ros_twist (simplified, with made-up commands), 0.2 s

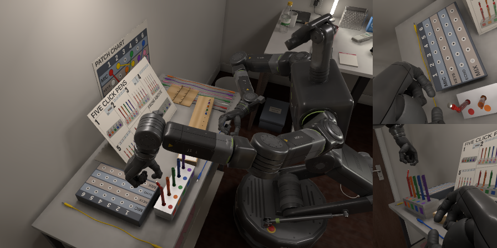R 375 112 855, 3 89 -45, 86 20 46, 4, tips 17 33 106, 18 61 108, 6 43 74, -10 40 66, -21 39 60. L 613 452 983, -39 4 -92, -92 -1 39, 8, tips 17 -31 107, 18 -63 108, 7 -43 74, -10 -40 66, -21 -39 60. Base. Camera 442 915 1695, 10 -71 -70, -99 -14 0

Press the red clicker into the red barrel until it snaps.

right_twist: {linear: {x: 0.000, y: 0.000, z: 0.000}, angular: {x: 0.00, y: 0.00, z: 0.00}}
right_gripper: {position: 0.004}
right_thumb: {thumb_x: 0.000, thumb_y: 0.000, thumb_z: 0.000}
right_index: {index_x: 0.000, index_y: 0.000, index_z: 0.000}
right_middle: {middle_x: 0.000, middle_y: 0.000, middle_z: 0.000}
right_ring: {ring_x: 0.000, ring_y: 0.000, ring_z: 0.000}
right_little: {little_x: 0.000, little_y: 0.000, little_z: 0.000}
left_twist: {linear: {x: -0.012, y: -0.020, z: -0.049}, angular: {x: -0.01, y: 0.03, z: 0.02}}
left_gripper: {position: 0.008}
left_thumb: {thumb_x: 0.000, thumb_y: 0.000, thumb_z: 0.000}
left_index: {index_x: 0.000, index_y: 0.000, index_z: 0.000}
left_middle: {middle_x: 0.000, middle_y: 0.000, middle_z: 0.000}
left_ring: {ring_x: 0.000, ring_y: 0.000, ring_z: 0.000}
left_little: {little_x: 0.000, little_y: 0.000, little_z: 0.000}
cmd_vel: {linear: {x: 0.000, y: 0.000}, angular: {z: 0.00}}
